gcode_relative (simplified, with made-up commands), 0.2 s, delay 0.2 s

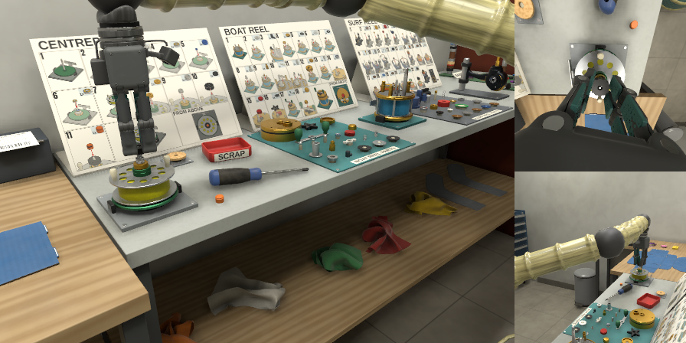R 896 -60 120, 0 1 -100, -44 90 0, 27. Base. Camera 641 521 313, 10 -91 -39, -100 -9 -3

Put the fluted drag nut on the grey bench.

G91 G1 X-4.5 Y-6.1 Z18.0 A0.0 B0.0 C-3.2 S0.0
